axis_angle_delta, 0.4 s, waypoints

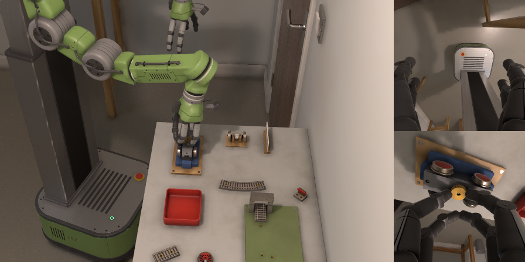R 516 -221 77, -17 -14 -98, 62 -78 0, 18, tips 18 -18 146, 18 16 146, -18 6 142, -18 -6 142. L 350 169 160, 0 0 -100, 0 -100 0, 126, tips 18 74 147, 18 -74 147, -18 -74 147, -18 74 147. Base. Camera 982 -1266 1148, -28 69 -67, 93 38 1

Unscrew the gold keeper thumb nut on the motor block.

right position: 1.2 -0.6 0.0; rotation: 0.01 0.00 1.00 48.4; gripper: 0.3; thumb: 0.0 1.1 -0.4; index: 0.0 -1.4 -0.6; middle: 0.0 -0.4 -0.2; ring: 0.0 0.4 -0.2
left position: 0.0 0.0 0.0; rotation: 0.04 -1.00 0.02 0.1
base: 0.0 0.0 0.0
